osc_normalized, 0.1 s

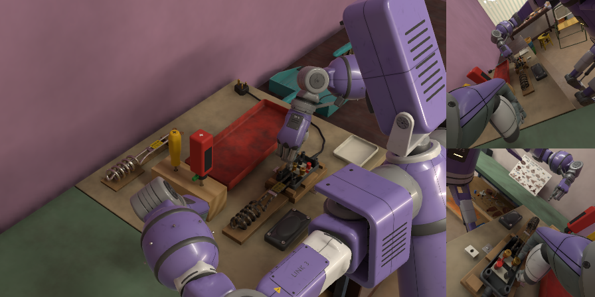R 439 -48 903, 0 0 -100, -34 94 0, 11, tips 6 28 124, 16 65 125, 6 43 70, -10 41 65. L 330 360 981, 0 0 -100, -36 93 0, 0, tips 21 -44 80, 17 -46 124, 6 -44 75, -10 -40 66. Base. Camera -335 856 1926, 58 -50 -64, -64 -77 2

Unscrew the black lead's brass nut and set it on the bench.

[0.000, 0.000, 0.000, 0.006, 0.007, -0.269, 0.82, 0.011, -0.001, 0.003, 0.000, 0.000, 0.000, 0.000, 0.000, 0.000, 0.000, 0.000, 0.000, 0.000, 0.000, 0.000, 0.000, 0.000, 0.000, 1.00, 0.000, 0.000, 0.000, 0.000, 0.000, 0.000, 0.000, 0.000, 0.000, 0.000, 0.000, 0.000, 0.000, 0.000, 0.000]
